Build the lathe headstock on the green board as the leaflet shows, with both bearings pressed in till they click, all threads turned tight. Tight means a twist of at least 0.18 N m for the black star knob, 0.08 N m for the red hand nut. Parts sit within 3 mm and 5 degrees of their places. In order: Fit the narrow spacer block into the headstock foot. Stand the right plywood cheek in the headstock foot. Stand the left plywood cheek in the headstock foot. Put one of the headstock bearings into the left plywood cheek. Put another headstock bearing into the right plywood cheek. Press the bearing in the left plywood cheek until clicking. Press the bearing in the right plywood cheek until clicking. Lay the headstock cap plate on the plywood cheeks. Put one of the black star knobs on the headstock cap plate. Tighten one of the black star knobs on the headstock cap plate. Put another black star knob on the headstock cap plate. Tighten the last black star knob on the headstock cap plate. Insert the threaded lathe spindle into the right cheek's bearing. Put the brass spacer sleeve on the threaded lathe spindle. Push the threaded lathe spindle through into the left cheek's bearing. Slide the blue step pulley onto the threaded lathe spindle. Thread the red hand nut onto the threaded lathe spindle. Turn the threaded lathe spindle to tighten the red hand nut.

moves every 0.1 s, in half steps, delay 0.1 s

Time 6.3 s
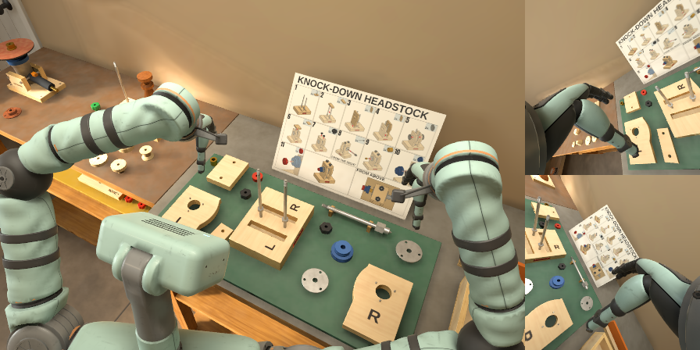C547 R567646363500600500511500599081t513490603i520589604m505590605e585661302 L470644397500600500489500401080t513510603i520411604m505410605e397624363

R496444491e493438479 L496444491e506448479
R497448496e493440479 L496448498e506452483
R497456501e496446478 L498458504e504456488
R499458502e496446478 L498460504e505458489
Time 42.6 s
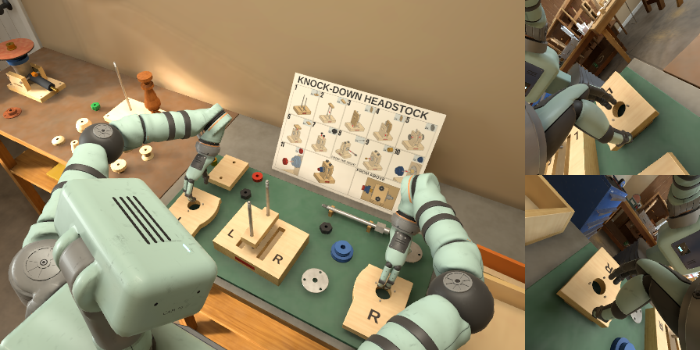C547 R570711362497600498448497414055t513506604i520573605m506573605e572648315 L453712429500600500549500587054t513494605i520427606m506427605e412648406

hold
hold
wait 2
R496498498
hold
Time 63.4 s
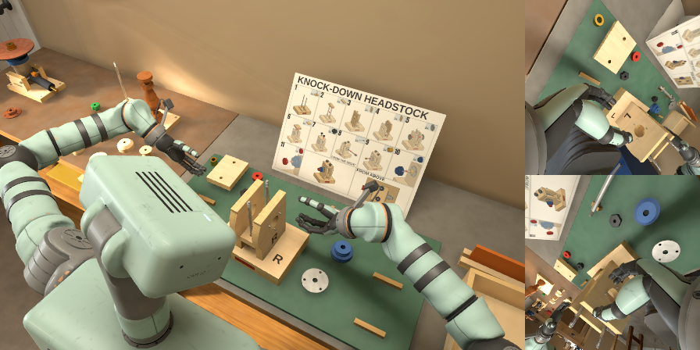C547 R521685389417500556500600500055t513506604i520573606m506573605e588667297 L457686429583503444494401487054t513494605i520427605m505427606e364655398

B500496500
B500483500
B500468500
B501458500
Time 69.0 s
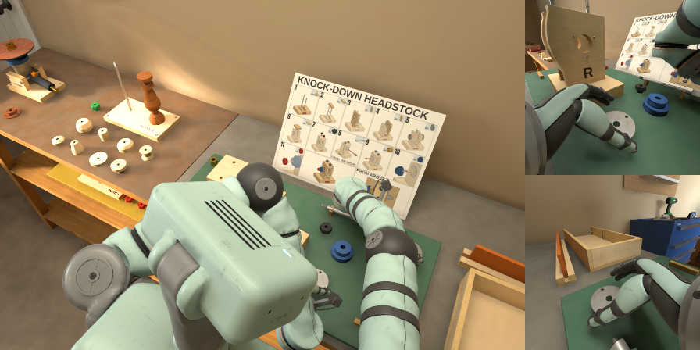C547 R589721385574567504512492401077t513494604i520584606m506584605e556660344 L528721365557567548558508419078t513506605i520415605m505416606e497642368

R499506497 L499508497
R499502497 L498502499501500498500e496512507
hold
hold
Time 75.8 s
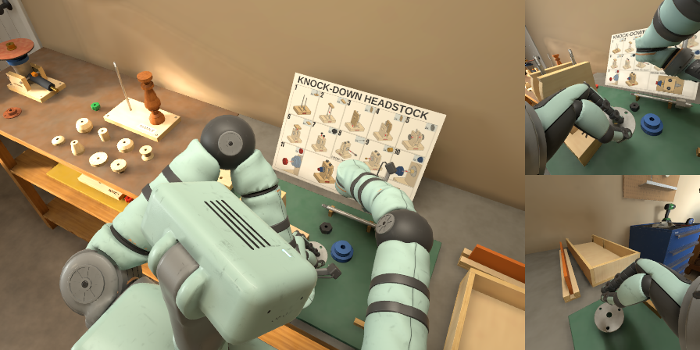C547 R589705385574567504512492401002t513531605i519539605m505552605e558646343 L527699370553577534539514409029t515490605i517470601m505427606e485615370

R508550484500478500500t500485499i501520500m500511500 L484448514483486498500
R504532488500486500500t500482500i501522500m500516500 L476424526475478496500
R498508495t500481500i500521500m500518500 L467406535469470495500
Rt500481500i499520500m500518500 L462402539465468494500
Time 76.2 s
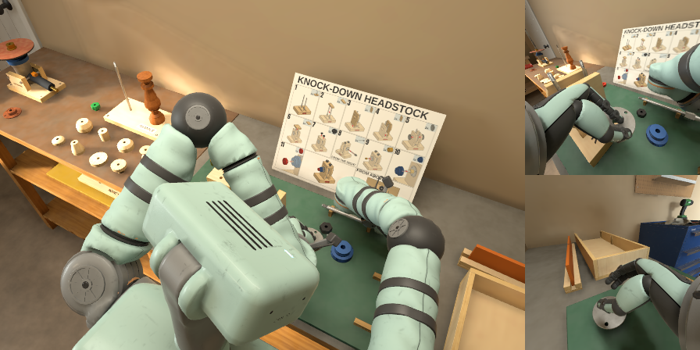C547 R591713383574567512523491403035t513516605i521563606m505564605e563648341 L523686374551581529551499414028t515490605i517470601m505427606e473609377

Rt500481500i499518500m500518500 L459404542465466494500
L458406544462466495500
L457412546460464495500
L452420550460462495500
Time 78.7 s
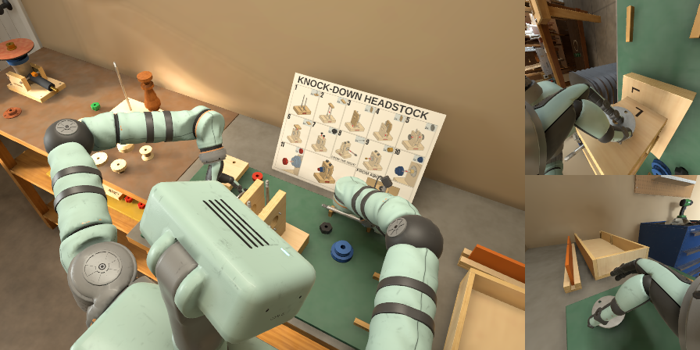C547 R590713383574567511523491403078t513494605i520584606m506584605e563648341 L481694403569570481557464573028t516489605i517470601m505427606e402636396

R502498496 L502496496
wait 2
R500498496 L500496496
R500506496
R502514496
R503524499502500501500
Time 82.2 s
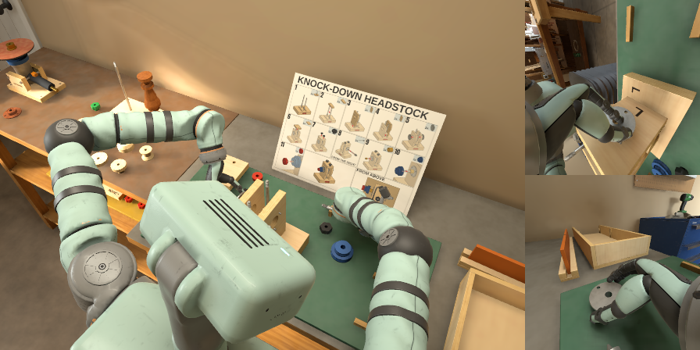C547 R591723384573567511522492403060t513499605i520565606m506578605e561657342 L481694403569570481557464573028t516489605i517470601m505427606e402636396

Ri500494500
Rt500499500i500494500
Ri500493500
Rt500499500i500493500
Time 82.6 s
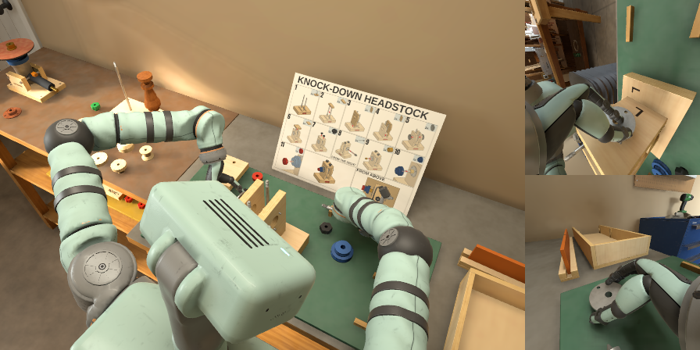C547 R591723384573567511522492403057t512498605i520558606m506578605e561657342 L481694403569570481557464573028t516489605i517470601m505427606e402636396

Ri500493500
Ri500493500
Rt500499500i500493500
Ri500493499
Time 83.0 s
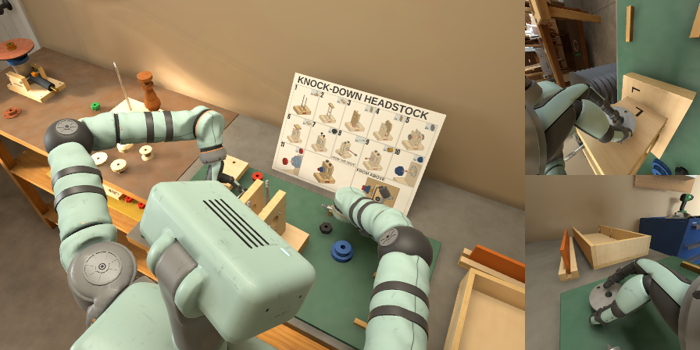C547 R591723384573567511522492403054t512497605i520550606m506578605e561657342 L481694403569570481557464573028t516489605i517470601m505427606e402636396

Rt500503501i500497499m500498500
Rt501510501i499496498m500495500
Rt500503500i500498500
Rt500501499m500501500
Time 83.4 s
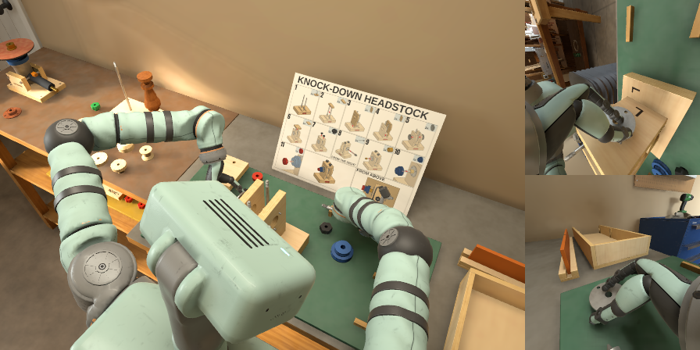C547 R591723384573567511522492403050t512498605i520544605m505577605e561657342 L481694403569570481557464573028t516489605i517470601m505427606e402636396

Rt500498500i500501500m500498500
Rt500506501i499498498m500495499
Rt501515500i498493497m500490499 Lt498484498m500515497
Rt501516500m500491499
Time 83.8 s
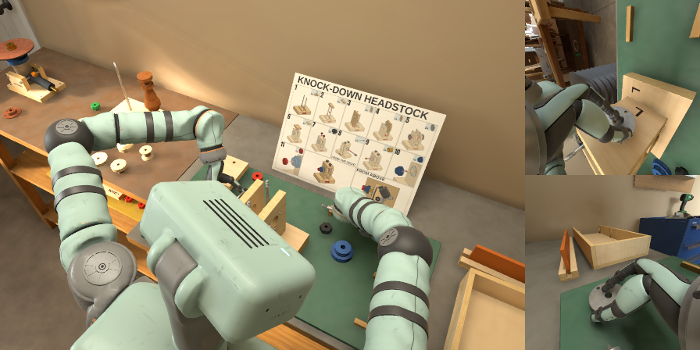C547 R591723384573567511522492403045t513501605i519542604m506575605e561657342 L481694403569570481557464573028t516489605i517470601m505427606e402636396

Rm500491499
Rt499512500m499489499
Rt499513499i500498500m499490499
Rt499513499i500498500m499491499
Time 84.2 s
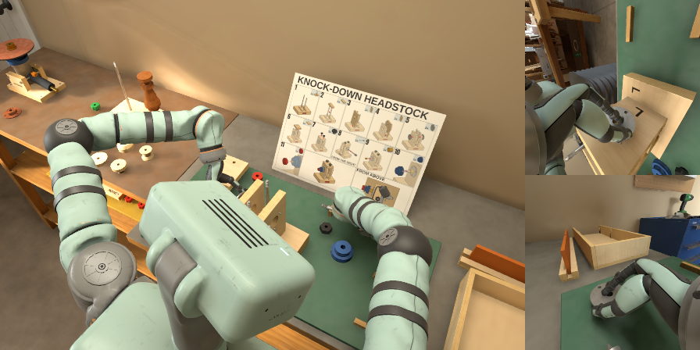C547 R590723384574567511522492403035t515506606i518535602m506572605e561657342 L481694403569570481557463573028t515490605i517470601m505427605e402636396

hold
R502496496t498515498i499496498m499488498 L495496502
R500486496m499487498 L482496509
R500470496 L481498511
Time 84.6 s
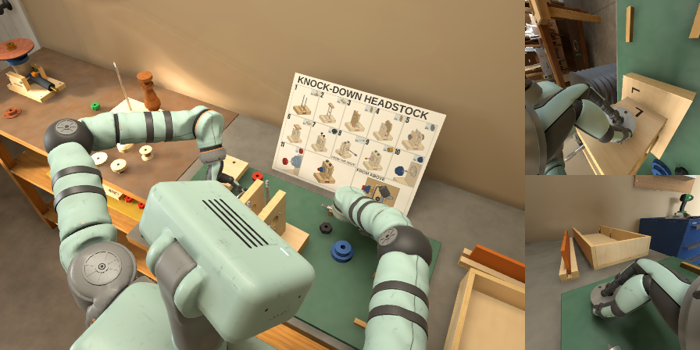C547 R590722384573567511522492403033t515508605i518533602m506573605e561657342 L480694403569570481557463573028t515490605i517470601m505427605e402636396

R497448496501500503500t499516498m500483497 L495500506
R479436498504502513500 L509498496
R450436502512506529500 L518494482
R429444503517510542500t500511498i501504502m500490499 L517492479e513496505
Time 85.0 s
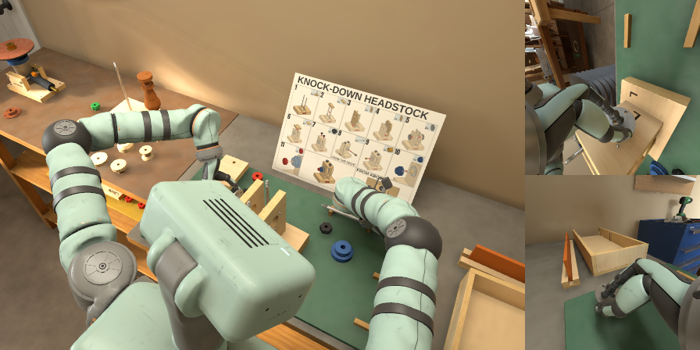C547 R588713384570570512522494403017t513518604i517531601m505562604e563647341 L479695405569570480558464573028t515490605i517470601m505427605e402636396

R417452501520512550500t501509498m500494500 Le508494502
R428466500517510542500t499501501i502509504m500500503
R464482500509506522500t499501502m500499503
Rt499502502m500498502
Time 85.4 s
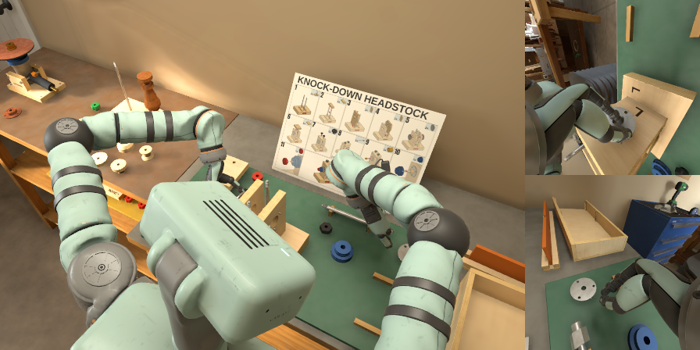C547 R571704385546587518514513402006t513526603i519536603m505553604e569638337 L481694403569570481557463573028t515490605i517470601m505427605e403635396

Rt500505501m500495500
Rt500507500m500494499
R505500494499500497500t500498500i501514501m500502500
R517504493496500489500t500490500i501517501m500509500
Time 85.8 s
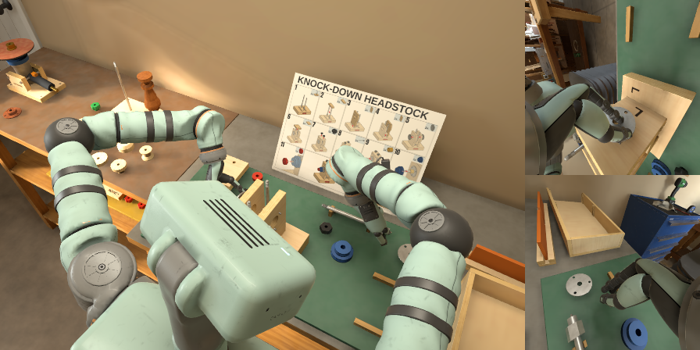C547 R570703385544588518512514402005t513528605i520541605m505551605e570638337 L481694403569570481557464573028t515490605i517470601m505427605e403635396

R530512493493498483500t500484499i501520500m500515500
R545522491488498474500t500482500i500520499m500517500
R555528488485498468500t500481500i499520499m500518500
R558528487486498466500t500481500i499520500m500518500
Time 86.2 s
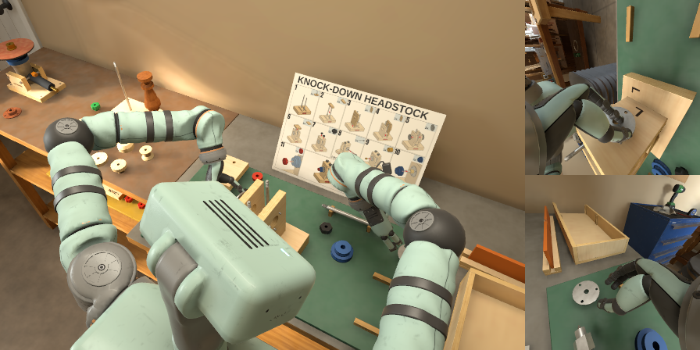C547 R577707384555583514514507401033t513517605i521561606m505563605e567640339 L481694403569570481557463573028t515490605i517470601m505427605e403635396

R553526488487498469500t500483500i500516500m500516500 Lt500483497
R538520490490498475500
R524510492495498484500
R512502495
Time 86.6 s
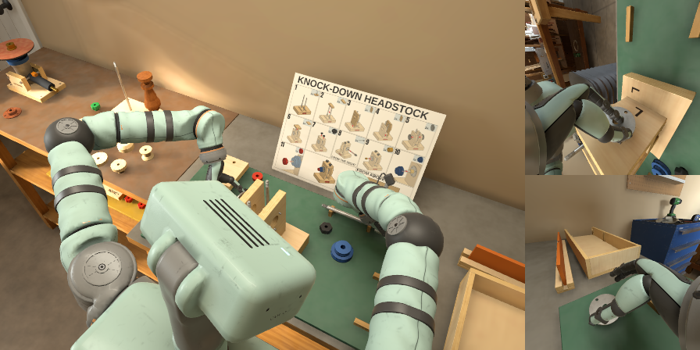C547 R588712383571570507516494401073t513497605i520582606m505582606e562647342 L481694403569570481557464573028t515490605i517470601m505427605e403635396

hold
R500498496
hold
R500500496500500500500
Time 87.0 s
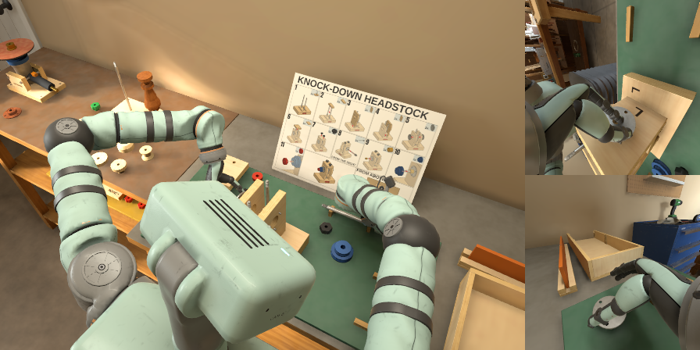C547 R590713382574567507516492402077t513494605i520584606m505584605e562648342 L481694403569570481557463573028t516489605i517470601m505427605e403635396

R500508496
R501520498
R501530498
R499532497
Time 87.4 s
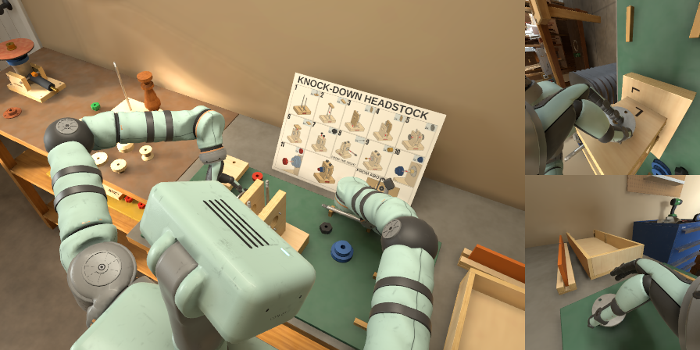C547 R590716382574567507516492402078t513494605i520584606m505584605e561651342 L481694403569570481557463573028t516489605i517470601m505427605e403635396

R499526497500500500500
R500518496
R500512496
R500506496
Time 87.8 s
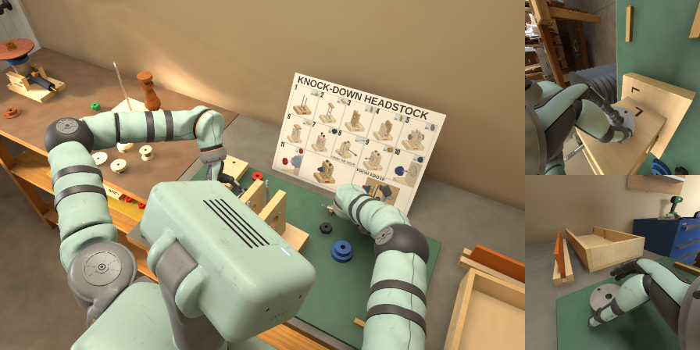C547 R590722382574567506516492402078t513494605i520584606m505584605e560656343 L481694403569570481557464573028t516489605i517470601m505427605e403635396

hold
hold
Rt500502500i500498500m500498500
Rt500504500i500496500m500496500
Rt500504500i500496500m500495500
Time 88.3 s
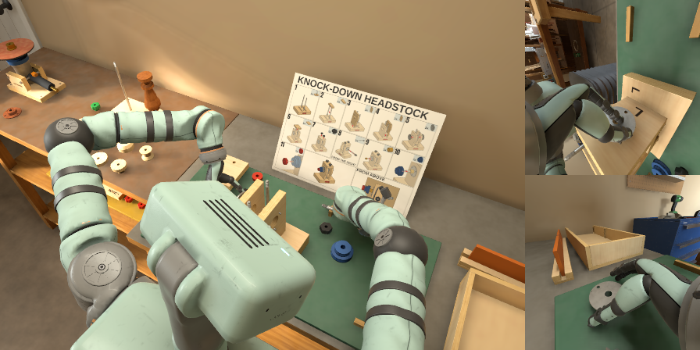C547 R590723382574567506516492402077t513495605i520583606m505584605e560657343 L481694403569570481557463573028t516489605i517470601m505427605e403635396

Rt500504500i500496500m500495500
Rt500504500i500496500m500495500
Rt500504500i500496500m500495500
Rt500503500i500496500m500495500
Rt500503500i500496500m500501500
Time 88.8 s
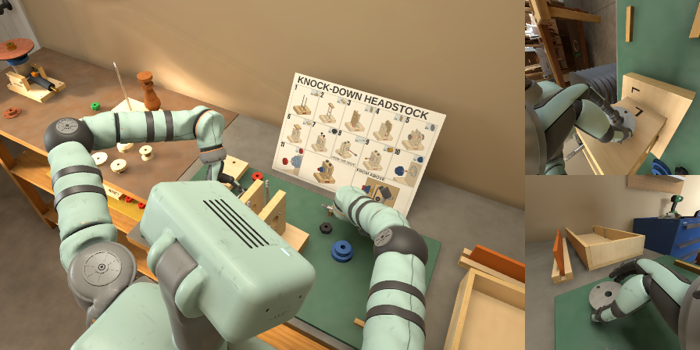C547 R590723382574567506516492402064t513501605i520577606m505578605e560657343 L481694403569570481557464573028t516489605i517470601m505427605e403635396

Rt500499500i500496500
Ri500496500
Ri500496500
Rt500499500i500496500
Rt500499500i500496500
Ri500496500
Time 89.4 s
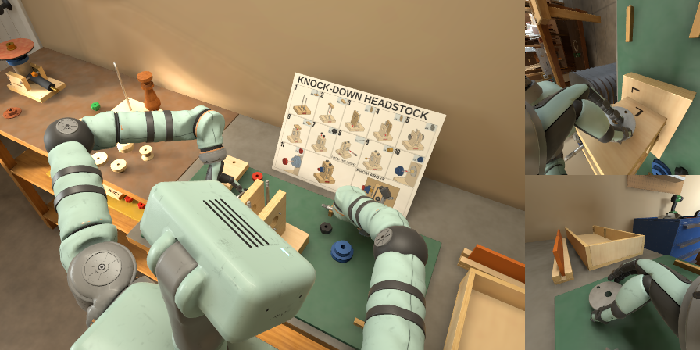C547 R590723382574567506516492402060t513501605i520569606m505578605e560657343 L481694403569570481557464573028t516489605i517470601m505427605e403635396

Rt500499500i500495500
Rt500499500i500495500
Ri500494500
Rt500499500i500494500
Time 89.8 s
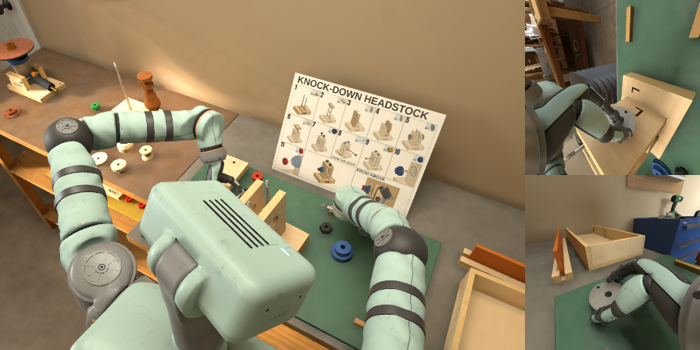C547 R590723382574567506516492402059t513500605i520563606m505578605e560657343 L481694403569570481557464573028t516489605i517470601m505427605e403635396

Ri500494500
Rt500499500i500494500
Ri500494500
Rt500499500i500494500
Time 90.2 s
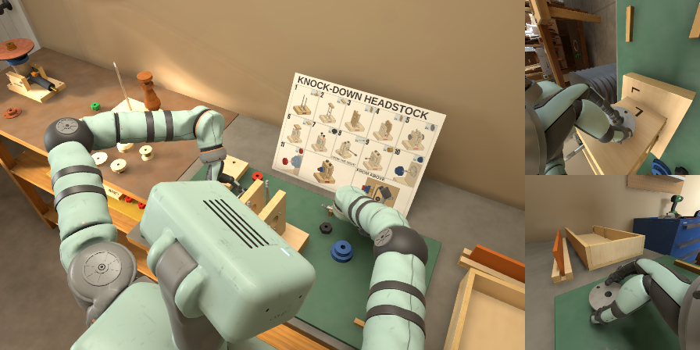C547 R590723382574567506516492402056t513499605i520557606m505578605e560657343 L481694403569570481557464573028t516489605i517470601m505427605e403635396

Ri500494500
Rt500499500i500493500
Ri500493500
Ri500493500
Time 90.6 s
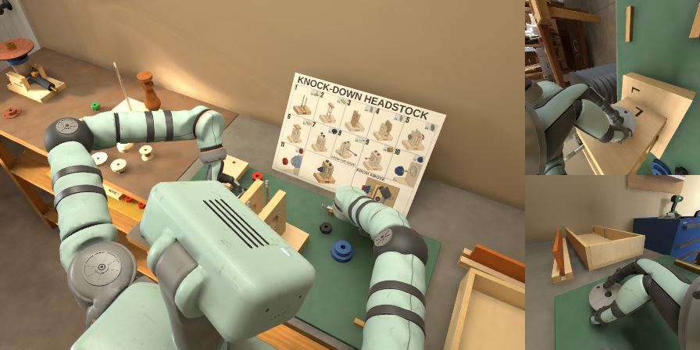C547 R590723382574567506516492402054t512497605i520549606m505578605e560657343 L481694403569570481557464573028t516489605i517470601m505427605e403635396

Rt500502500i499497499m500499500 Lt498484497
Rt501509501i499496498m500495500
Rt500503500m500496500
Rt500503500i501499500m500500499
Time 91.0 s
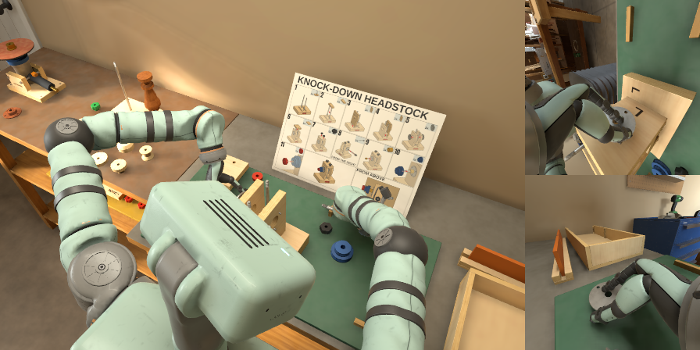C547 R590723382574567506516492402045t513501605i519541605m505576605e560657343 L481694403569570481557464573028t515490605i517470601m505427605e403635396

Ri501498500m500498500
Rt500508501i500496499m500495500
Rt501514500i498493497m500492499
Rt501515500m500492499
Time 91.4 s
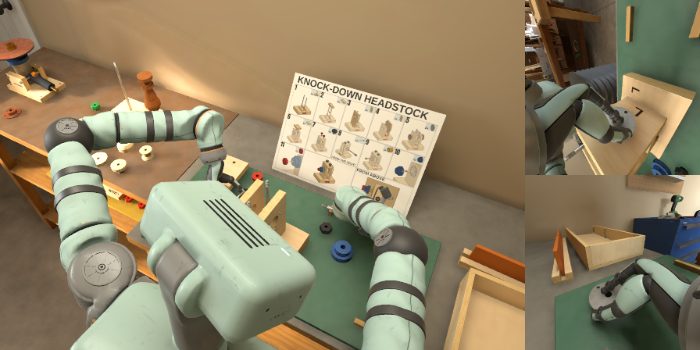C547 R590723382574567506516492402042t513502605i520538604m505576605e560657343 L481694403569570481557464573028t515490605i517470601m505427605e403635396

Rt500514499i498496498m500490499
Rm500488499
Rt499513499
Rt499514499m500486498
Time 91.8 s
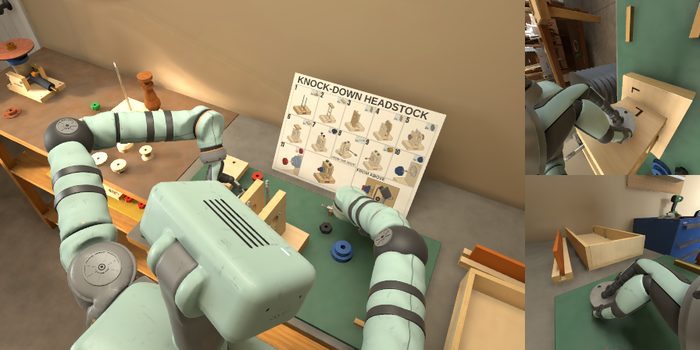C547 R590723382574567506516492402035t513506605i516530601m505576605e560657343 L481694403569570481557464573028t515490605i517470601m505427605e403635396

hold
L499496497
R502488496 L486498502
R500478496 L475498505
R497460496t500516498m499487498 L485494508
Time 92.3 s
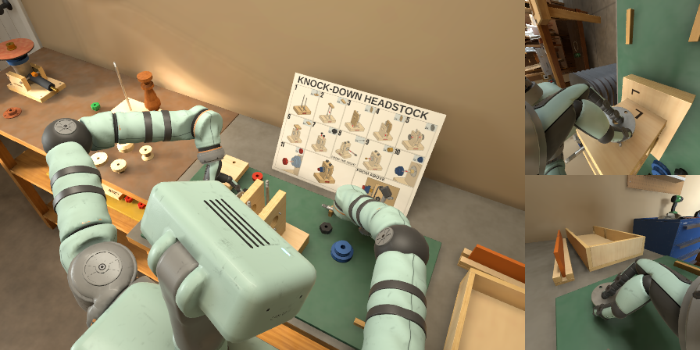C547 R590722382574567506516492402031t513508605i516530600m506574605e560657343 L479695404569570481557463573028t515490605i517470601m505427605e402635395

R493442496501502503500t501513499i501502501m500487499 L504490506
R470442496507504517500t501514499 L516494495
R444448496513506531500t501514499i501501501m500485498 L522500482
R426454496518508540500t500514498e532458480 L515500483
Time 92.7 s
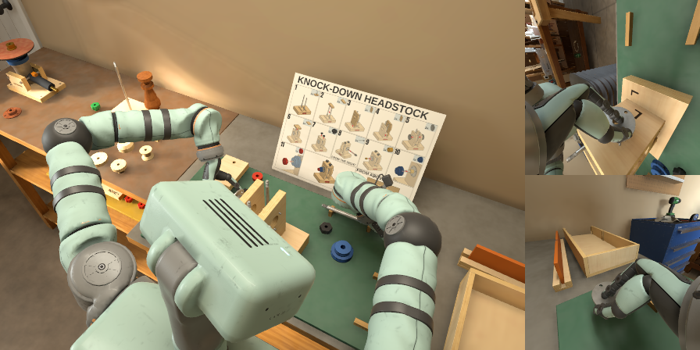C547 R585711382568573508515497401030t513509605i517530601m505574606e562647342 L480694404569570481558464573028t515490605i517470601m505427605e402635395

R416460494520510546500t500515498m500484497
R413464494520510550500 L500496496
R413464494521510551500
R411468494520512553500
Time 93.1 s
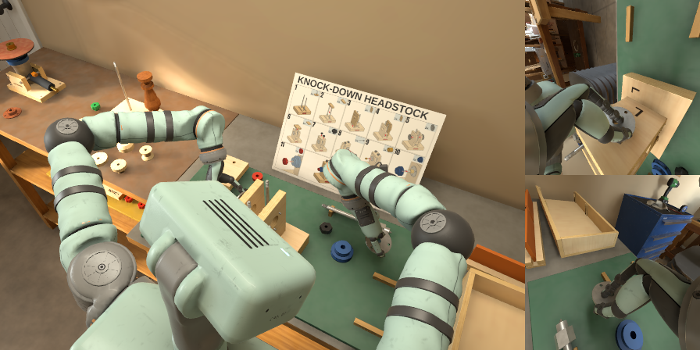C547 R565704382540590516506515401030t514510605i517531601m505574606e570638337 L481694403569570481557464573028t515490605i517470601m505427605e403635396

R411470494522512554500 L502496496
R411474495522510554500
R409478494522510554500
R408480496523512556500
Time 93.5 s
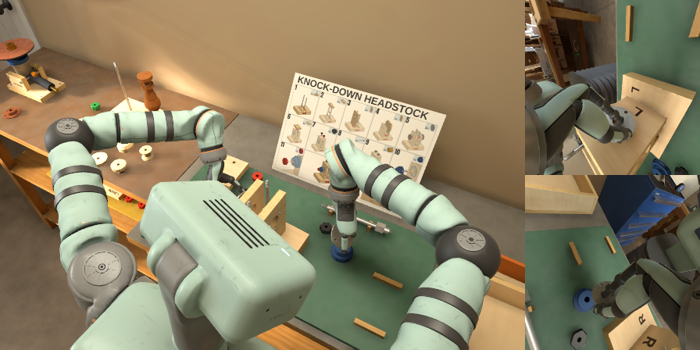C547 R544698382505595530490530405030t514510605i517531601m505574606e579642331 L481694403569570481557464573028t515490605i517470601m505427605e403635396

R407484498523512556500e523584485 Lt500483498
R406490500523510556500
R407492502522510558500
R419494504520510550500
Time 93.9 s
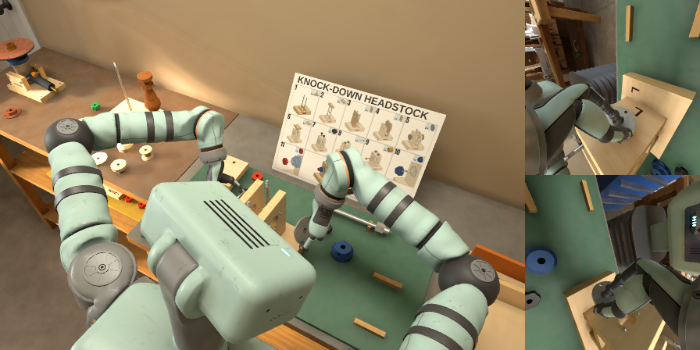C547 R525695382474586544471537412030t514510605i517531601m506575606e584658328 L481695403569570481557464573028t516490605i517470601m505427605e403636396

R438498503516508539500
R464498500511504523500
R487498498504502509500t498514498m500483497
hold
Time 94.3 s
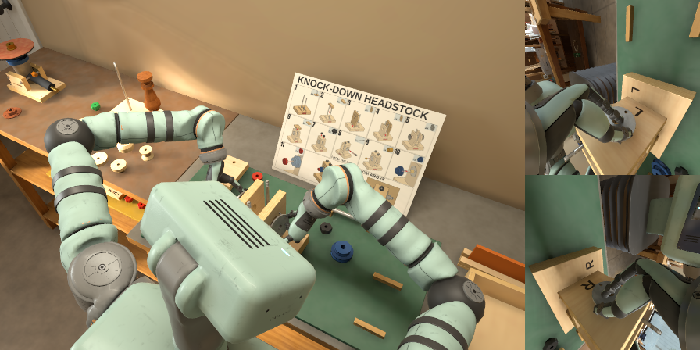C547 R511694384455570555456536418030t514510605i517531601m506575606e583673326 L481694403569570481557464573028t516490605i517470601m505427605e403636396

hold
R500500500508504506500 L505498494498492495500
R501502503517508511500 L509498491496484489500
R500500500513512509500 L504496491496484491500
